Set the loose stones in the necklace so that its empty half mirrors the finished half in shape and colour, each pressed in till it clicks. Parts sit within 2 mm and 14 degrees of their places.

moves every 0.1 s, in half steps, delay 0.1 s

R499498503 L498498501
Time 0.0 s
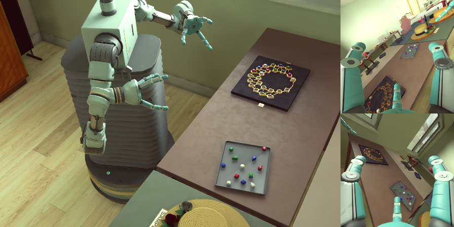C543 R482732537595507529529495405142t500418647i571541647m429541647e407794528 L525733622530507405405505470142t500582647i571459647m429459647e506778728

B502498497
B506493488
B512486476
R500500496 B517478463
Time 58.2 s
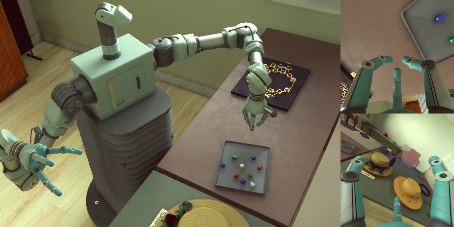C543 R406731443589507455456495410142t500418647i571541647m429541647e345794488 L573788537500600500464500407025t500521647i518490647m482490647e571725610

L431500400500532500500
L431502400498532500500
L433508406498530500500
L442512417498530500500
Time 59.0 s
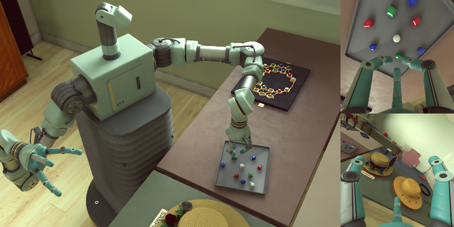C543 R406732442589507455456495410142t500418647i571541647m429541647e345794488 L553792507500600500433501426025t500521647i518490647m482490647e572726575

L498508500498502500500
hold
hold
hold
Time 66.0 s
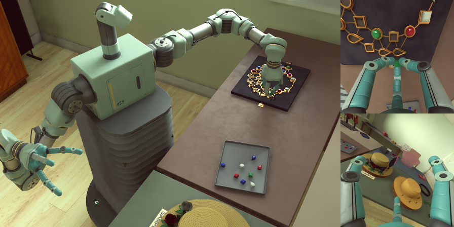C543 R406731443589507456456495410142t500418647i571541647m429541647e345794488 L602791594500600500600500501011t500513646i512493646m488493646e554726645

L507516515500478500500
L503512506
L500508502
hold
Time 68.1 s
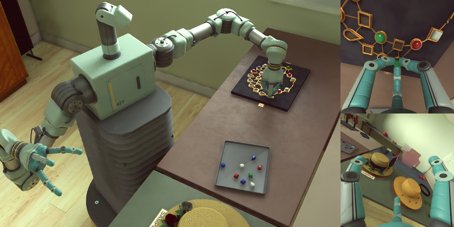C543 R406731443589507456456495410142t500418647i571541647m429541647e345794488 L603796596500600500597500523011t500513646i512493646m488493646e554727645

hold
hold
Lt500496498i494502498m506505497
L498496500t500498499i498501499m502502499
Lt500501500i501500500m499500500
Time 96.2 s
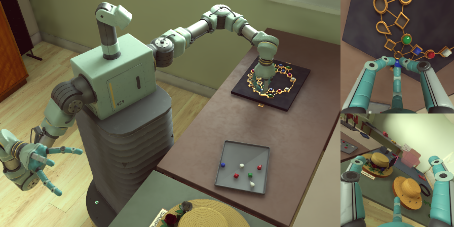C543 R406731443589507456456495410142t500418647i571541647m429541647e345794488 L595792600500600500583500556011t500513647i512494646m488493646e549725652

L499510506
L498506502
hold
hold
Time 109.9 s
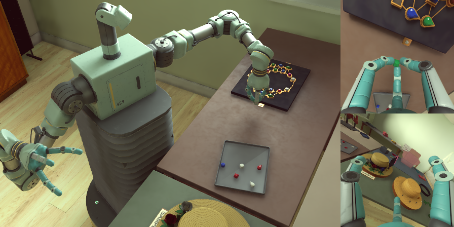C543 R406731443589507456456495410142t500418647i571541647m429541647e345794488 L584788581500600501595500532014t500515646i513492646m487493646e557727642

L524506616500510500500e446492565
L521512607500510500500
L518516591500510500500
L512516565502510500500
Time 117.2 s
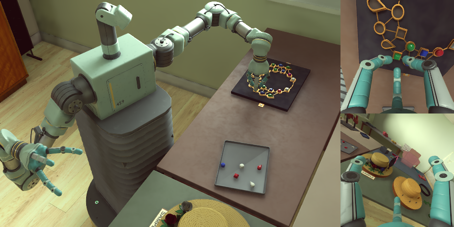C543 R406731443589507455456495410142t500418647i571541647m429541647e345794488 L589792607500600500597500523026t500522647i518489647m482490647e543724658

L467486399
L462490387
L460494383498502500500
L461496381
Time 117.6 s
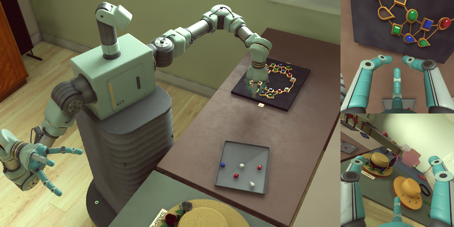C543 R406731443589507455456495410142t500418647i571541647m429541647e345794488 L584788589500600500597500523026t500521647i518489647m482489647e550725650

L461498379
L459498379500502500500
L459498379
L459498381500502500500
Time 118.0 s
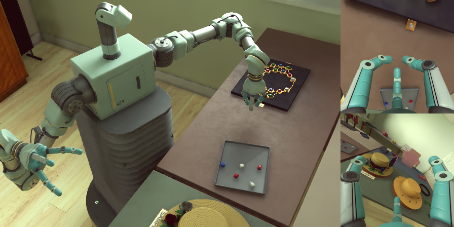C543 R406731443589507455456495410142t500418647i571541647m429541647e345794488 L577788567500600500598500522026t500521647i518489647m482489647e561728635

L461498381e546506387
L461496381498502500500e538508384
L461496381e531506379
L459498381498502500500
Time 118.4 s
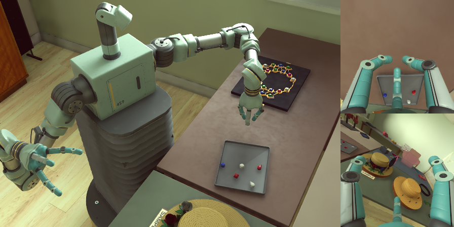C543 R406731443589507455456495410142t500418647i571541647m429541647e345794488 L570788545500600500598500521026t500521647i518489647m482489647e570730615

L459498381500502500500
L459498381
L459496381500502500500
L459498381
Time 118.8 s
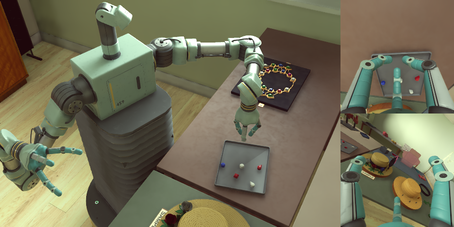C543 R406731443589507455456495410142t500418647i571541647m429541647e345794488 L563788522500600500598500519026t500521647i518489647m482489647e573731592

L459498381498502500500
L460504383
L462508389498502500500
L467512405
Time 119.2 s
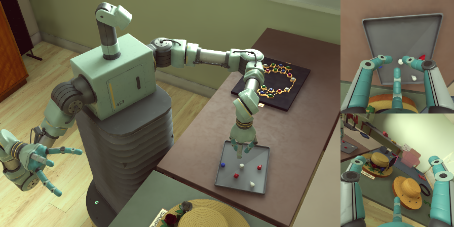C543 R406732442589507455456495410142t500418647i571541647m429541647e345794488 L557789503500600500598500518026t500521647i518489647m482489647e571733569

L475516424500502498500
L484516451
L492516475498502500500
L497512492
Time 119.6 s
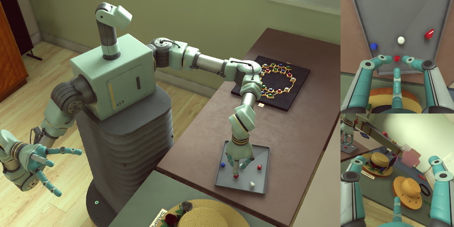C543 R406732442589507455456495410142t500418647i571541647m429541647e345794488 L551792485500600501599500517026t500521647i518489647m482489647e566734553

L500508500
hold
hold
hold
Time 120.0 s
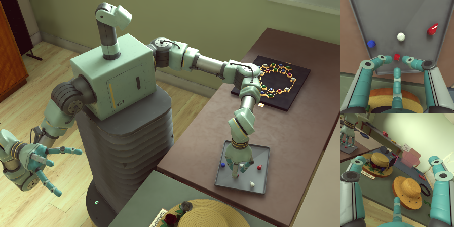C543 R406732442589507456456495410142t500418647i571541647m429541647e345794488 L550794483500600500599500517026t500521647i518489647m482489647e565736553

hold
hold
L500498504
hold
L500498504
L500498504
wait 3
L500504502
L500512502500498498500
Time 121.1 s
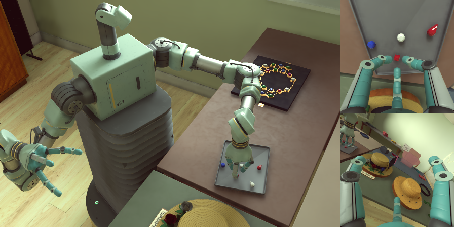C543 R406732442589507456456495410142t500418647i571541647m429541647e345794488 L550794484500600500599500517026t500521647i518489647m482489647e566736553

L500520504
L500526504500496500500
L500524504
L500520504
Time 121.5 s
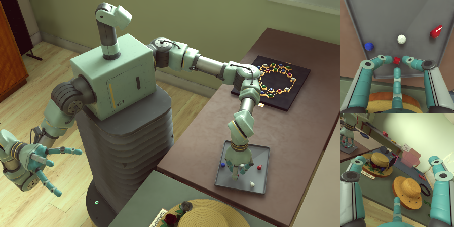C543 R406732442589507456456495410142t500418647i571541647m429541647e345794488 L551797484501600500598500518026t500521647i518489647m482489647e565738553

L500510502
hold
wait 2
Lt500496500i496502500m504502500
Lt500495500m504503500
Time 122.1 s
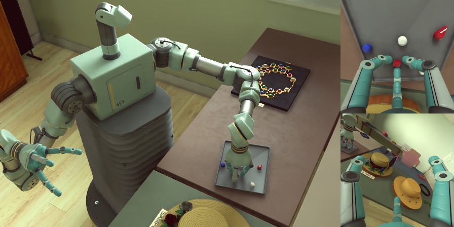C543 R406732442589507456456495410142t500418647i571541647m429541647e345794488 L551800484500600500598500519026t500521647i518490647m482489647e565740553

Lt500495500i495503500m504503500
Lt500495500i495503500m504503500
Lt500495500i495503500m505503500
Lt500499499i498501499m502501499
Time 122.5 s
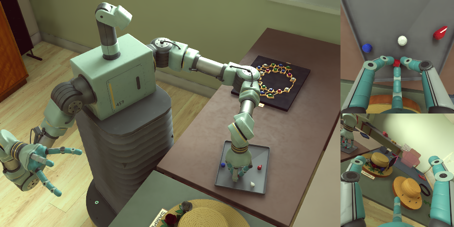C543 R406732442589507456456495410142t500418647i571541647m429541647e345794488 L551800484500600500598500519016t500516647i514492647m486492647e565740553

Lt500496497i494503496m506503496
Lt500493496i491505494m509505494
L500498502i492505496m508505496
L498490504
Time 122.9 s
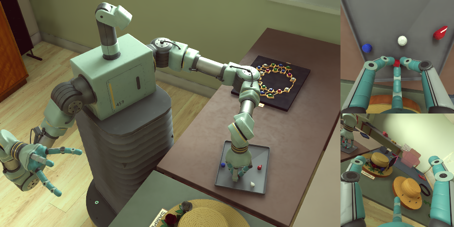C543 R406732442589507456456495410142t500418647i571541647m429541647e345794488 L551800484500600500598500519014t500515646i513493646m487492646e565740553

L498482504
L501468508
L503460514
L509454535
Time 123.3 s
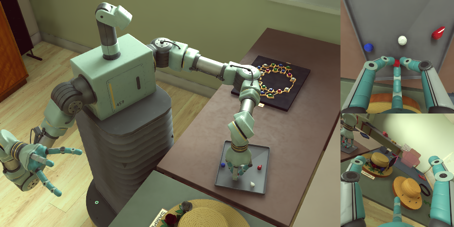C543 R406732442589507456456495410142t500418647i571541647m429541647e345794488 L551798484500600500598500519013t500515646i513493646m487492646e565738553

L517454557
L528460586
L533472605500498500500
L539484619
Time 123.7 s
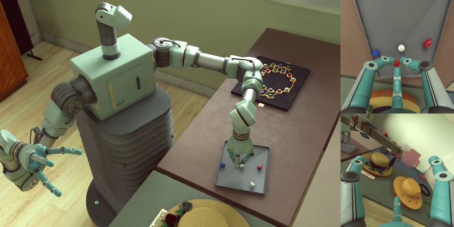C543 R406732442589507456456495410142t500418647i571541647m429541647e345794488 L552791491500600500598500519013t500515646i513493646m487492646e569733562

L539492623
L539496623
L539498623
L539498623502498500500
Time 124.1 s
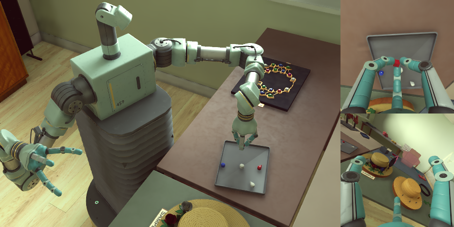C543 R406731443589507456456495410142t500418647i571541647m429541647e345794488 L559788512500600499598500520013t500515646i513493646m487492646e573732584

L539498623
L539498623
L539498623
L539498623
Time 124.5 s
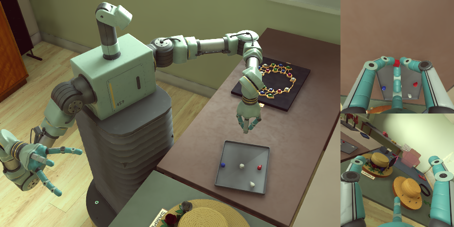C543 R406731443589507456456495410142t500418647i571541647m429541647e345794488 L568788537500600500598500521013t500515646i513493646m487492646e572731607

L541498623
L541496623
L541496623500498500500
L541496623
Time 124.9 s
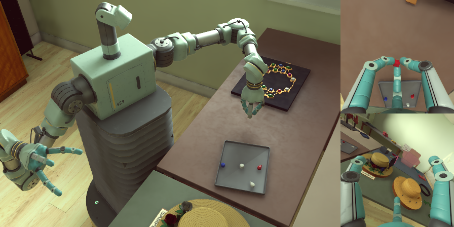C543 R406731443589507456456495410142t500418647i571541647m429541647e345794488 L575788560500600500598500521013t500515646i513493646m487492646e564728629

L539498623
L539498623
L539498621502498500500e446492571
L541498621
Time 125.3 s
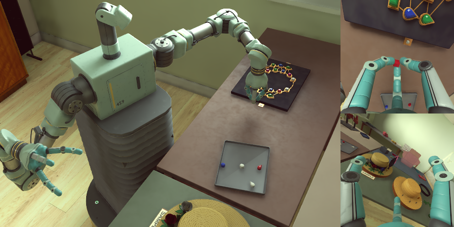C543 R406731443589507456456495410142t500418647i571541647m429541647e345794488 L583788582500600500598500521013t500515646i513493646m487492646e554726646

L541500621
L539504621
L536508615
L531514600
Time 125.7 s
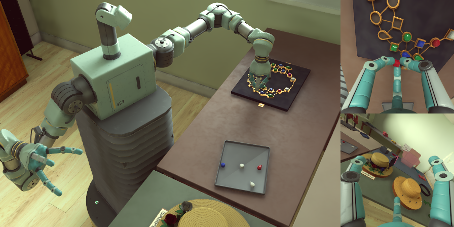C543 R406731443589507456456495410142t500418647i571541647m429541647e345794488 L591789604500600500598500522013t500515646i513493646m487492646e544724656

L525516580e479500518
L517516553e487506511
L509516529500498498500
L501512512
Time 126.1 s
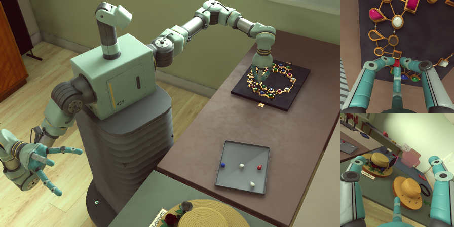C543 R406731443589507456456495410142t500418647i571541647m429541647e345794488 L595792619500600500598500522013t500515646i513493646m487493646e540723660

L498508502
L498502500
Lt500494498i493505496m507506496
hold
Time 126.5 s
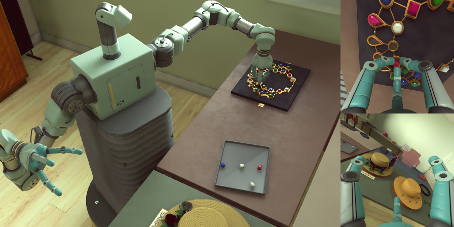C543 R406731443589507456456495410142t500418647i571541647m429541647e345794488 L596794621500600500597500523013t500515646i513493646m487493646e539724661

hold
hold
hold
L496496498
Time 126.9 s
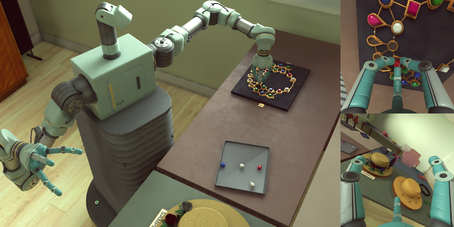C543 R406731443589507456456495410142t500418647i571541647m429541647e345794488 L596794621500600500597500523014t500515647i513493646m487493646e539724661

hold
hold
hold
L498500500500504500500
L496504498500508502500
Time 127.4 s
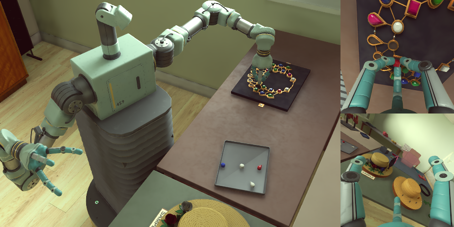C543 R406731443589507456456495410142t500418647i571541647m429541647e345794488 L596794621500600500597499523014t500515647i513493646m487493646e539724661

L496506498
L498506500500504500500
L498504502
L498502502
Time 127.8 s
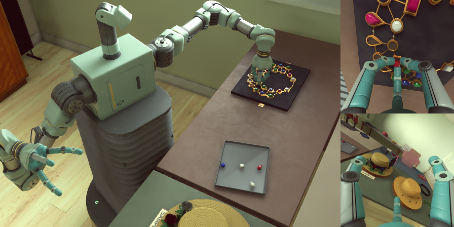C543 R406731443589507456456495410142t500418647i571541647m429541647e345794488 L596796621500600500598500519014t500515647i513493646m487493646e540724660

Lt500493496i495505497m507504496
hold
hold
hold
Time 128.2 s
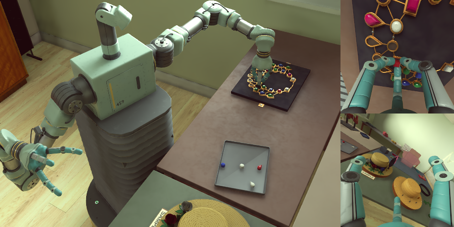C543 R406731443589507456456495410142t500418647i571541647m429541647e345794488 L596796621500600500598500519013t500515646i512493646m487493646e540724660

Lt500495498i496504498m505503497
L498498500t500498499i499501499m502501499
Lt500501500i501500500m499500500
Lt500502500i502499500m498499500
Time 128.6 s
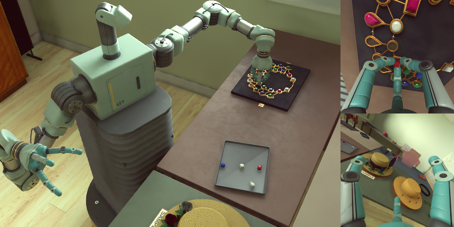C543 R406731443589507456456495410142t500418647i571541647m429541647e345794488 L596796621500600500598500519014t500516646i513493646m486493646e540724660

Lt500503500i503498500m497498500
L498496502
L498494502
L498492500
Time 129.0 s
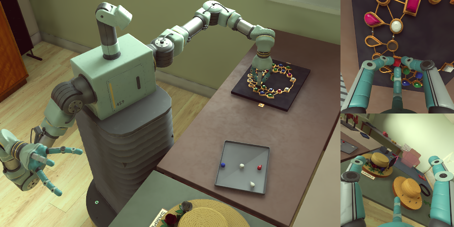C543 R406731443589507456456495410142t500418647i571541647m429541647e345794488 L596796621500600500598500519020t500519646i515492646m484492646e540724660

L498488500i501499501
L498484500i501499501m499499500
L498480500t500501500
L498478500
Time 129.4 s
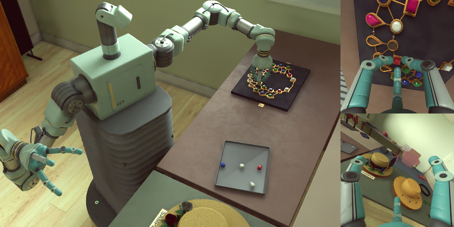C543 R406731443589507456456495410142t500418647i571541647m429541647e345794488 L596794621500600500598500519022t500519646i517490646m483491646e539724660

L498482500i501500500
hold
hold
hold
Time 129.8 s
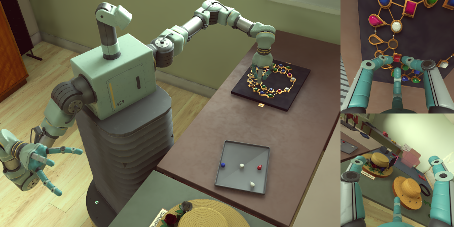C543 R406731443589507456456495410142t500418647i571541647m429541647e345794488 L596792621500600500598500519024t500520646i517490647m482490646e539723661

Lt500496500i496502500m503501500
L496500500t500495500m504502500
Li496502500
L496502500t500495500i495502500m504502500
L498500502498500500500t500495500i495502500m504502500
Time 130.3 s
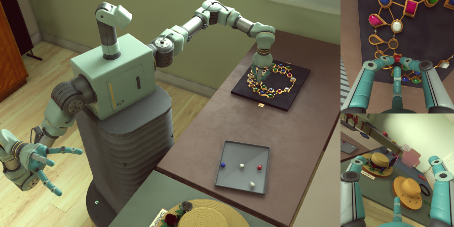C543 R406731443589507456456495410142t500418647i571541647m429541647e345794488 L596792621500600500598500519016t500516646i514492647m485492646e539723661

L498500502t500495500i495503500
L498502502t500495500i495503500m504502500
L498504500t500495500i495503500m504502500
L498510500t500495500i495503500m504502500
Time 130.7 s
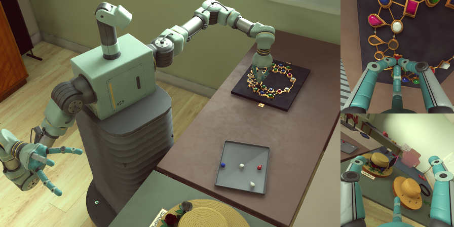C543 R406731443589507456456495410142t500418647i571541647m429541647e345794488 L596793621500600500598500519006t500510647i509495647m489494646e539723661

L498516498t500496500m504502500
L498522498t500499500i498502499m504503500
L498528498t500493496i490507494m507504496
L496528500m507505495
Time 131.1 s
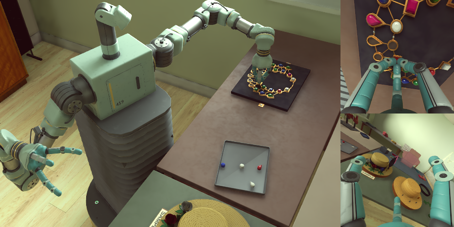C543 R406731443589507456456495410142t500418647i571541647m429541647e345794488 L596794621501600500598499519003t500509648i508494649m492494648e539723661

hold
hold
hold
L498510500t500494497i491507494m506504496
L498498500t500501499i498503497m499501498
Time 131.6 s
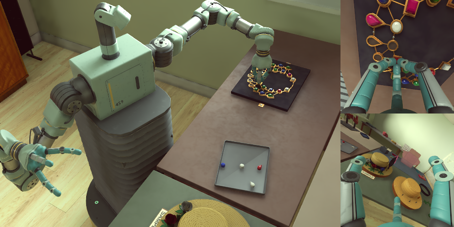C543 R405732442589507456456495410142t500418647i571541647m429541647e345794488 L596795621502600500598498519003t500509647i508494649m492494647e539723661

L498492500t500509500i507497498m492497500
L498488498t500512500i510496499m490495501
L497482494t500511500i510495499m491495501
L495476486500502500500t500505500i506497500
